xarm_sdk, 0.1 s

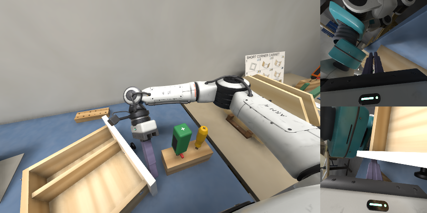R 280 -45 86, -73 -4 -68, 65 28 -71, 0. L 129 261 69, 4 -90 -42, 69 33 -64, 6. Base. Camera 151 -26 471, 73 -23 -64, -30 -95 0
right.set_servo_cartesian([279.8, -44.9, 85.6, -133.9, -10.6, 102.9])
right.set_gripper_position(0)
left.set_servo_cartesian([129.3, 260.6, 69.4, -123.5, 39.8, 159.5])
left.set_gripper_position(41)
base.move(0.0, 0.0, 0.0)

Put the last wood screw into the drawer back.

right.set_servo_cartesian([279.0, -43.5, 85.6, -133.9, -10.9, 102.6])
right.set_gripper_position(2)
left.set_servo_cartesian([129.5, 260.5, 69.4, -123.5, 39.8, 159.5])
left.set_gripper_position(1)
base.move(0.1, -0.1, 0.0)
